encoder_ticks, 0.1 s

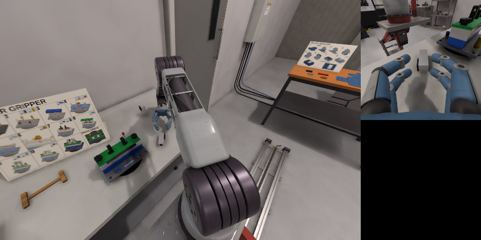R joints 29 68 70 13 113 -81, 692 -177 53, -71 63 -30, 66 75 -1, 41, tips 18 -29 146, 18 29 147, -18 29 147, -18 -29 147. Torso joints 435. Base. Camera 258 129 564, 51 -54 -66, -73 -69 0
2380,2826,2846,2193,3333,1131,41,18,-29,146,18,29,147,-18,29,147,-18,-29,147,435,0,0,2048

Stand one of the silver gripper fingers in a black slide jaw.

2381,2823,2856,2198,3324,1130,41,18,-28,146,18,28,146,-18,29,147,-18,-28,147,435,0,0,2048
